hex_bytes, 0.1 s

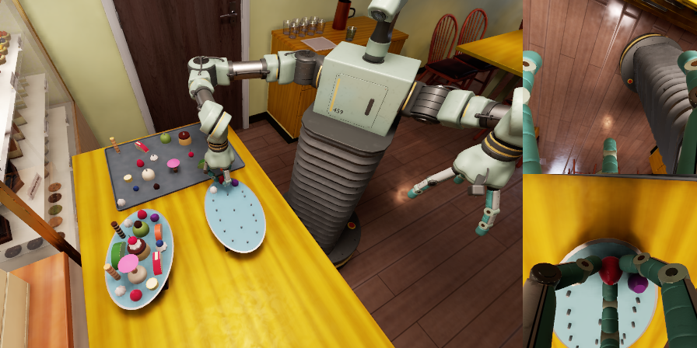R -108 677 590, 1 100 0, 100 -1 2, 22, tips 0 -18 146, 17 10 146, -16 10 146. L 449 455 352, 0 100 0, -98 0 18, 142, tips 0 82 147, 71 -41 147, -71 -41 147. Base. Camera 766, 3 74 67, 100 -4 0

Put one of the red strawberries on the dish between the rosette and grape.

803800832800800800F3A800800800800800800800800800800800800800800800000800800800800800800800800800800800800
